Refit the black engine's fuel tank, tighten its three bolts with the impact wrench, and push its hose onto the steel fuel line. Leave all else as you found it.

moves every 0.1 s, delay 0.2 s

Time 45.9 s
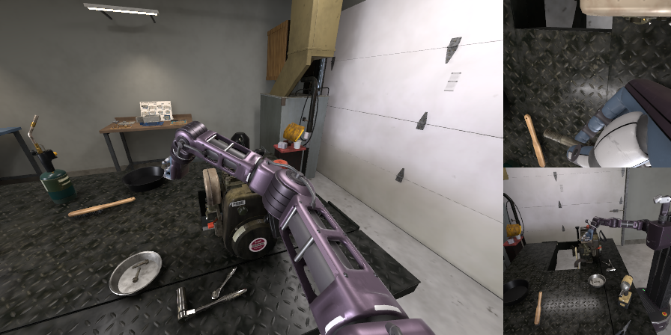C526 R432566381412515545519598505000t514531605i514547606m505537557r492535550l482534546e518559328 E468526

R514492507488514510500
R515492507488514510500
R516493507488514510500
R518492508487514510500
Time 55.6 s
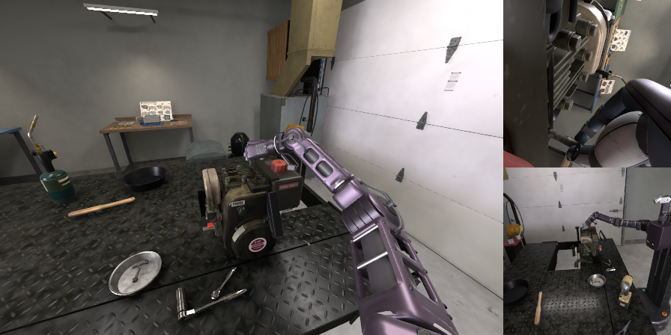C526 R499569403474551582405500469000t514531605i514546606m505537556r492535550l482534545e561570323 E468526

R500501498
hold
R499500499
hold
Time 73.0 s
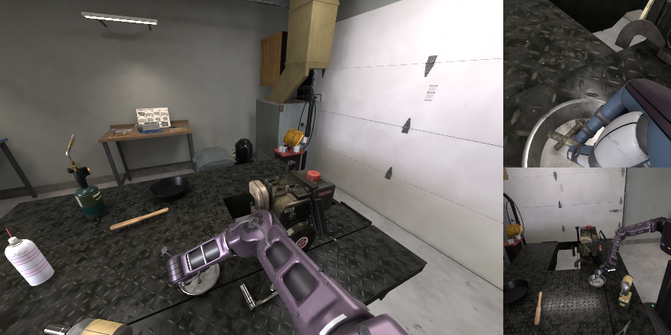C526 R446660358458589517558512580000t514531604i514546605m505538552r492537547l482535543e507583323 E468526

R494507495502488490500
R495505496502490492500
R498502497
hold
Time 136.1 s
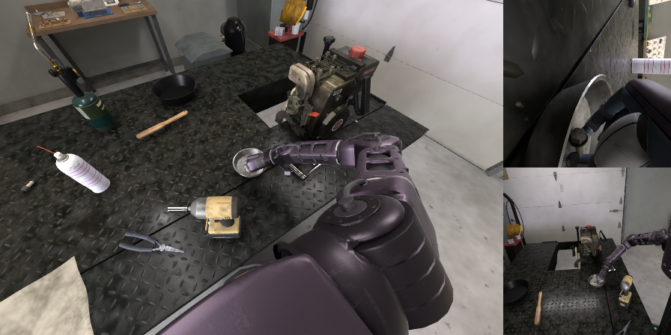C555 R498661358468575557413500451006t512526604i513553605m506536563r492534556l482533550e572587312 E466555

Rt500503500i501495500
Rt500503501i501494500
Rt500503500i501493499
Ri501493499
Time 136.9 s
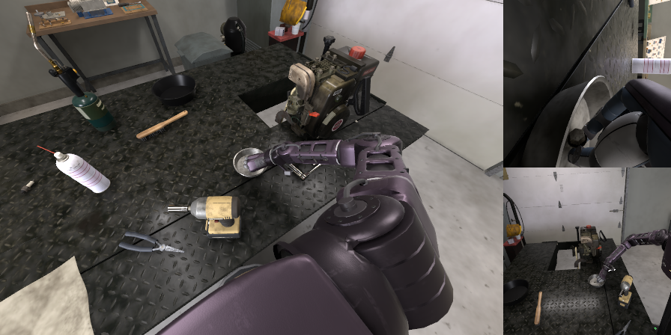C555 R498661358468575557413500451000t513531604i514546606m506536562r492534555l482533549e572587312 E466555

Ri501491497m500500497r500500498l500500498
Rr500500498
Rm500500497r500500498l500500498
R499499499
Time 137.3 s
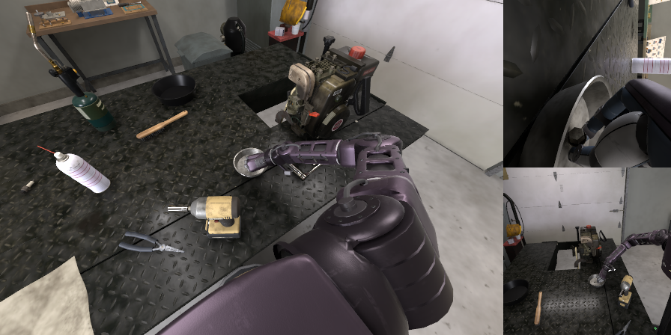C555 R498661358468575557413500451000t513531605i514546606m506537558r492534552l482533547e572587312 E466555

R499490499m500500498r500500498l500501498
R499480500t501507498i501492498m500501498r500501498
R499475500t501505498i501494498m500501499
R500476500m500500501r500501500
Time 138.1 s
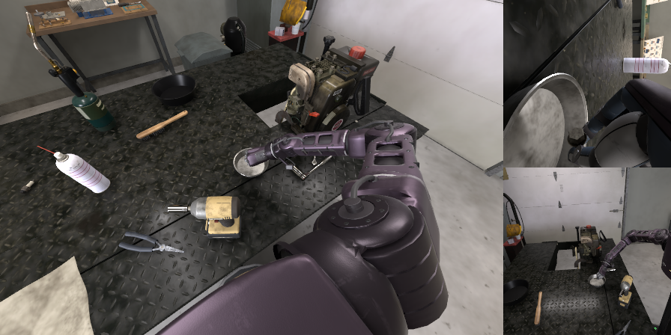C555 R498651358468575557413500451000t513530605i514546606m506537556r492535550l482534545e575580314 E466555

E493492
E474468
E448435
E426408
E419400
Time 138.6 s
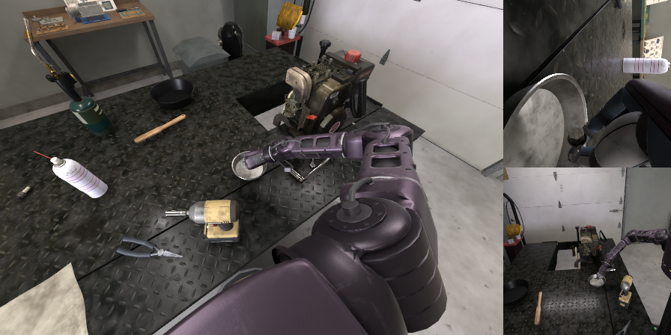C553 R494652358466575556414500448000t513531605i514546606m506537556r492535550l482534546e572580315 E464553

E430414
E455445
hold
hold
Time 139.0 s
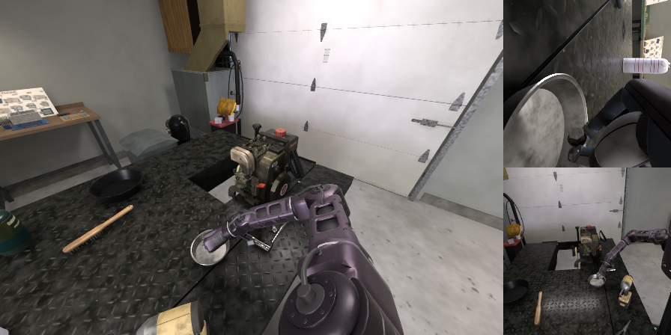C529 R452662346449576542436500423000t513531605i514546606m506537556r492535550l482534546e539590332 E445529

hold
hold
hold
hold
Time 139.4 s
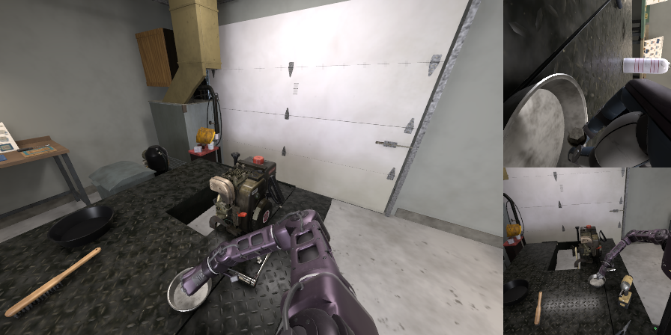C526 R446663344447576539440500420000t513531605i514546606m506537556r492535550l482534546e534591334 E442526

R500492504503498499500
R500483509506495498500
R500473515510491496500
R501467518513488495500
R502463521515487495500
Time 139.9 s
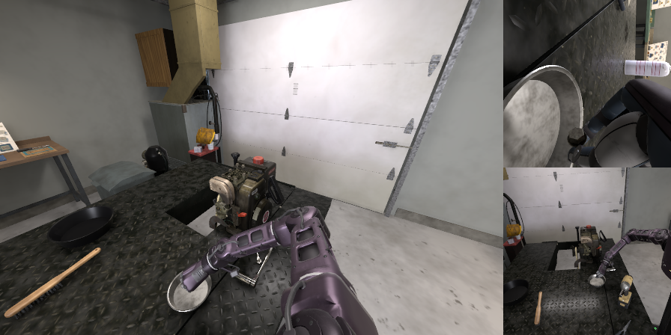C526 R446659346447574541444505418000t513531605i514546606m506537556r492535550l482534546e534589335 E442526

R502462523515486495500
R502462523515486494500
R502462524516486494500
R503463523516487494500
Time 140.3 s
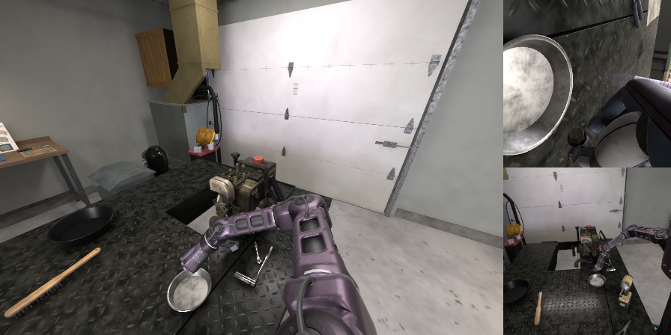C526 R447643356444569545462527411000t513531605i514546606m506537556r492535550l482534546e535579337 E442526

R504463523515486493500
R504464522515486493500
R504465523515486493500
R504466522515487493500
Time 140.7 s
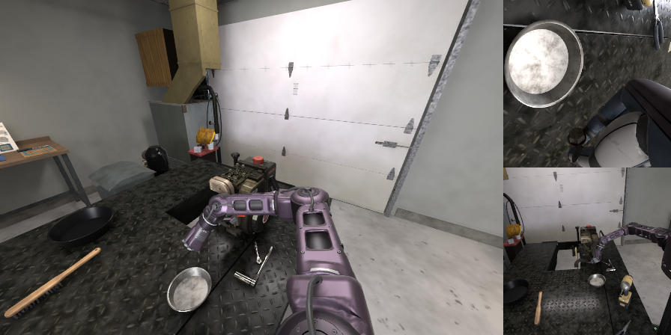C526 R448629365441564548482548414000t513531605i514546606m506537556r492535550l482534546e535575338 E442526

R505467522515487493500
R506467522515486493500
R507468522515486492500
R507469522515487492500
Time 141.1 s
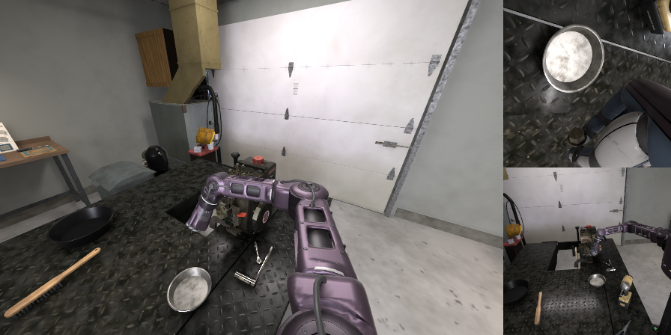C526 R450616374437560550502565424000t513531605i514546606m506537556r492535550l482534546e532571338 E442526

R507470522515487492500
R507471522515486492500
R508472522515486491500
R509474521515487491500
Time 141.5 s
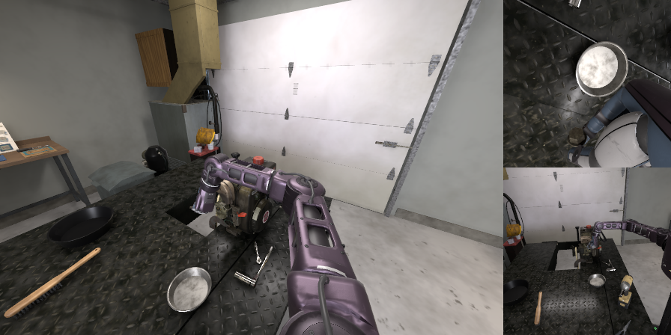C526 R453606382435557549520576438000t513531605i514546606m506537556r492535550l482534546e530569339 E442526

R509474521515487491500
R510475521515488491500e495475500
R511475521515487490500e495473500
R511476521514488490500e497479498
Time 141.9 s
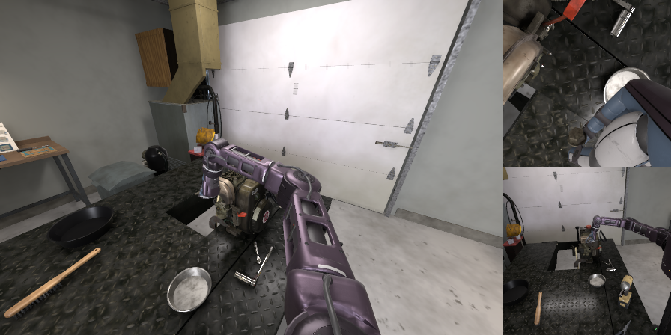C526 R456595392432556548541583462000t513531605i514546606m506537556r492535550l482534546e527563339 E442526

R512478521514487490500e496484499
R512479521514488490500e498487498
R513480521515488489500e498485498
R514480520514488489500e500487497
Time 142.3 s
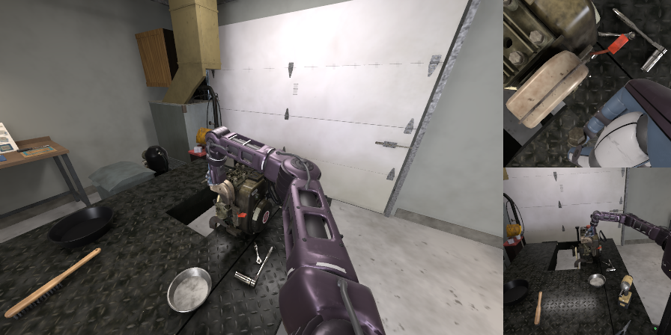C526 R461587401431556547556581486000t513531605i514546606m506537556r492535550l482534546e525555339 E442526

R515481520514487489500
R516484520514488488500
R517486521514488488500
R517486521514488488500
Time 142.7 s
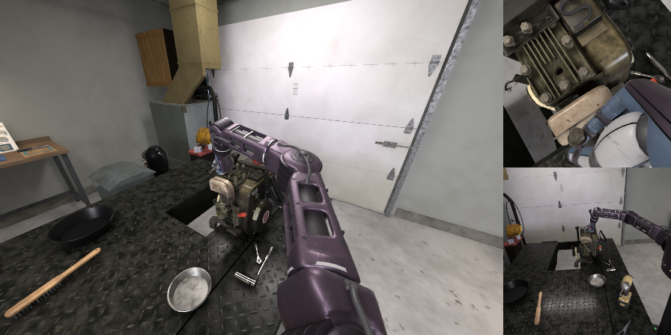C526 R466581408432557546567574508000t513531605i514546606m506537556r492535550l482534546e525552338 E442526

R518487520513488488500
R519490520513489487500
R521492520513489487500
R522493520514489487500
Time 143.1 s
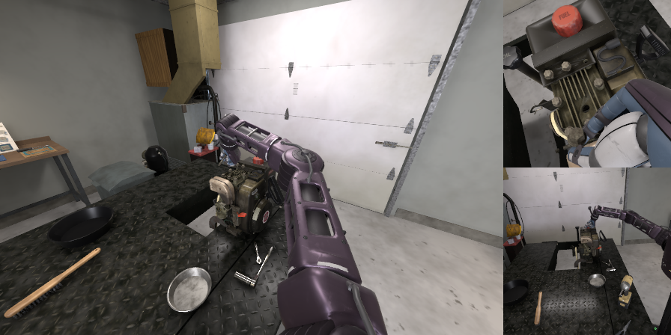C526 R473576417434560545575559532000t513531605i514546606m506537556r492535550l482534546e526551338 E442526

R523494520513489487500
R524497519513489487500
R527500519513489486500
R528502519513489486500
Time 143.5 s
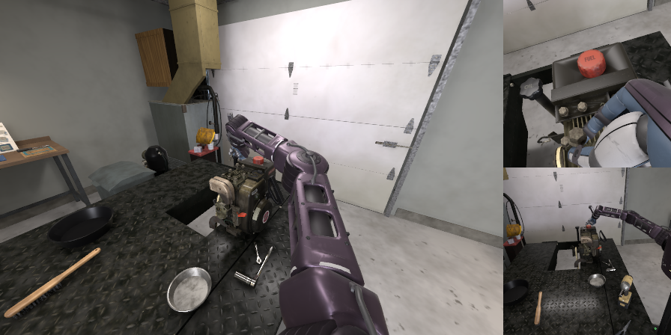C526 R482574426438563546577535554000t513531605i514546606m506537556r492535550l482534546e529552338 E442526

R530505519512490486500
R529509519512490485500
R528515518511491486500
R517524514507494491500
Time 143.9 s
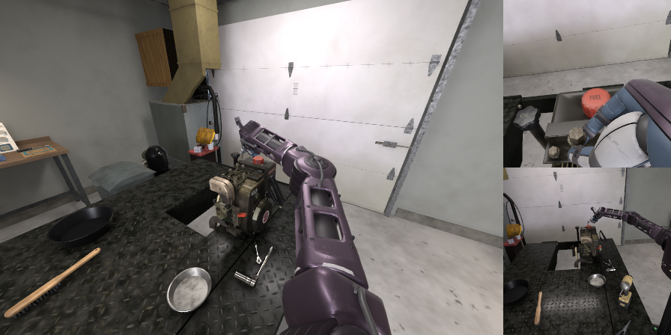C526 R492576433443567548573514567000t513531605i514546606m506537556r492535550l482534546e533555338 E442526

R505532509504497496500
R497532504
R496526500
R499514498
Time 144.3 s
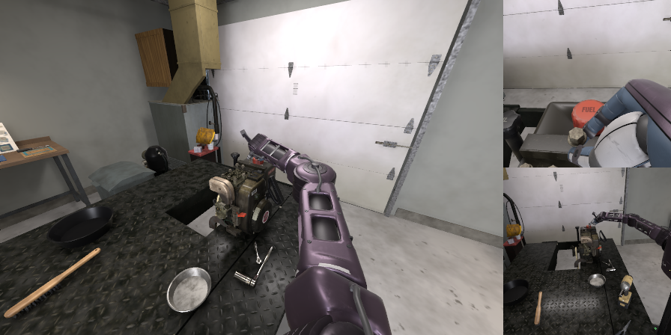C526 R498586439447568550568500573000t513531605i514546606m506537556r492535550l482534546e534559338 E442526

R500505498
hold
hold
hold
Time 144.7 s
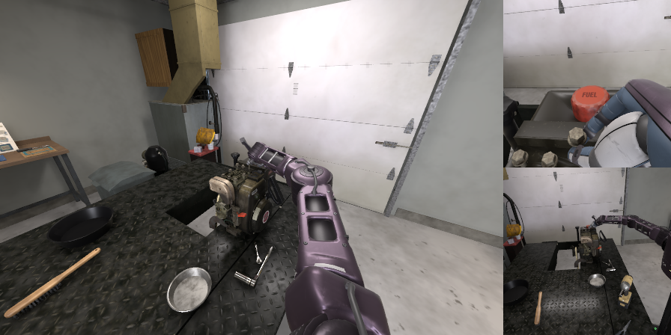C526 R497591439447568550568500573000t513531605i514546606m506537556r492535550l482534546e533561338 E442526

hold
R500499497
hold
hold
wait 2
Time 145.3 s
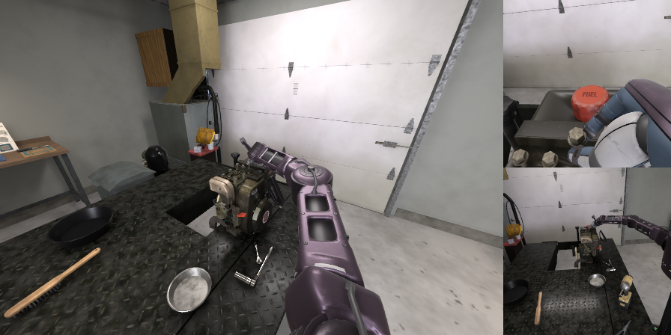C526 R497591439447568550569500573000t513531605i514546606m506537556r492535550l482534546e534561338 E442526

R500500498
R500501498
R500502498
R499503498
R499503498
R499503498
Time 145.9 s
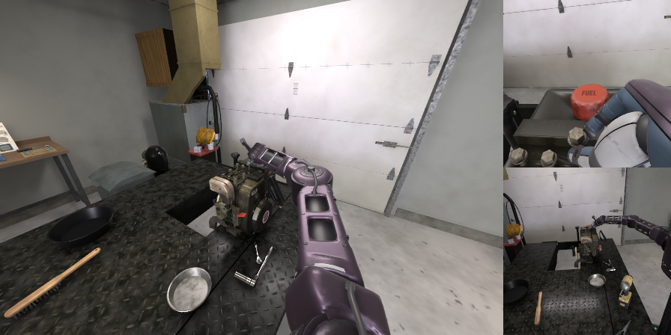C526 R497592439447568550569500573000t513531605i514546606m506537556r492535550l482534546e534561338 E442526

R500502498
hold
hold
hold
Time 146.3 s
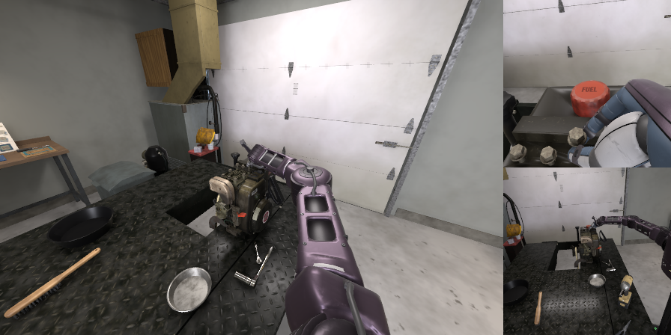C526 R497593439447568550568500573000t513531605i514546606m506537556r492535550l482534546e534562338 E442526

hold
R500499497
R500500497
hold
R500501498
hold
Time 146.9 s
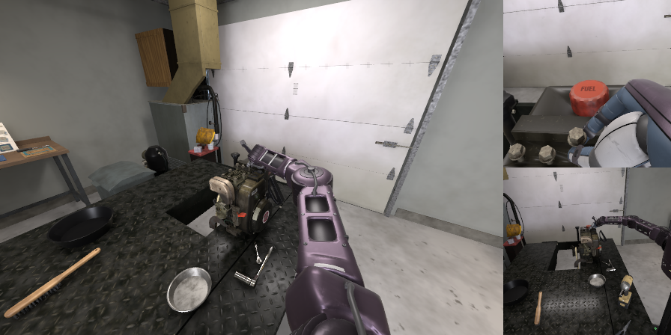C526 R497593439447568550569500573000t513531605i514546606m506537556r492535550l482534546e534562338 E442526

R500501498
R499501498
R499502498
R499502498
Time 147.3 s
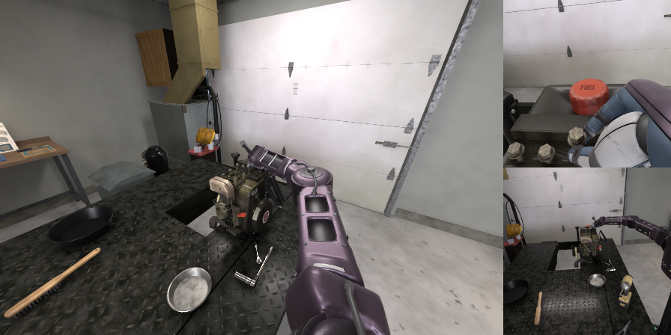C526 R497594439447568550569500573000t513531605i514546606m506537556r492535550l482534546e534562338 E442526

R500501498
hold
hold
hold
